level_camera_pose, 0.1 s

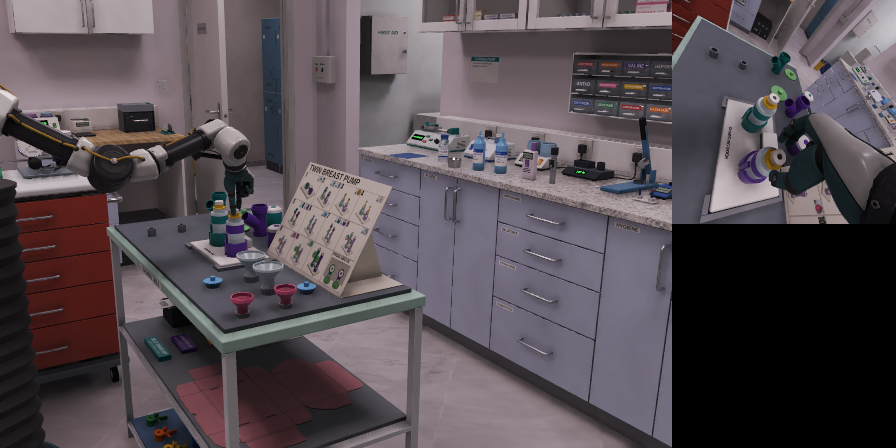R -288 445 1856, 0 100 2, -3 -2 100, 44, tips 15 18 125, 24 76 125, 6 76 125, -10 40 66, -21 40 59. Base. Camera 613, 0 26 97, 100 0 0
R428611714500600502497498600044t500500500i500500500m500500500r500500500l500500500 B500500500

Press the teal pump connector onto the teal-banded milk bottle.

R428605714500600502497498600070t500487500i500513500m500513500l501499501
